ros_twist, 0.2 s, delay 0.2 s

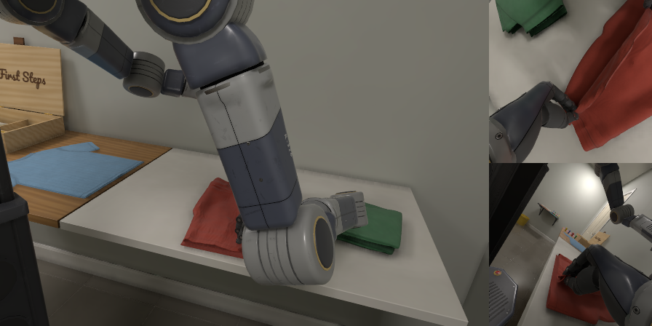R 318 -124 36, -21 51 -83, -31 77 55, 0, tips 13 38 124, 22 48 125, 3 50 127, -13 47 121, -27 49 109. L 539 51 41, -21 52 -83, -31 77 56, 0, tips 17 -39 125, 22 -53 126, 8 -52 126, -13 -47 121, -27 -49 109. Base. Camera -186 -479 462, 75 54 -37, 61 -79 7

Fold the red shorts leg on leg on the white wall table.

right_twist: {linear: {x: 0.001, y: -0.016, z: -0.002}, angular: {x: 0.00, y: 0.00, z: 0.00}}
right_gripper: {position: 0.000}
right_thumb: {thumb_x: 0.000, thumb_y: 0.000, thumb_z: 0.000}
right_index: {index_x: 0.000, index_y: 0.000, index_z: 0.000}
right_middle: {middle_x: 0.000, middle_y: 0.000, middle_z: 0.000}
right_ring: {ring_x: 0.000, ring_y: 0.000, ring_z: 0.000}
right_little: {little_x: 0.000, little_y: 0.000, little_z: 0.000}
left_twist: {linear: {x: 0.006, y: -0.019, z: -0.004}, angular: {x: 0.00, y: 0.00, z: 0.00}}
left_gripper: {position: 0.000}
left_thumb: {thumb_x: 0.000, thumb_y: 0.000, thumb_z: 0.000}
left_index: {index_x: 0.000, index_y: 0.000, index_z: 0.000}
left_middle: {middle_x: 0.000, middle_y: 0.000, middle_z: 0.000}
left_ring: {ring_x: 0.000, ring_y: 0.000, ring_z: 0.000}
left_little: {little_x: 0.000, little_y: 0.000, little_z: 0.000}
cmd_vel: {linear: {x: 0.000, y: 0.000}, angular: {z: 0.00}}
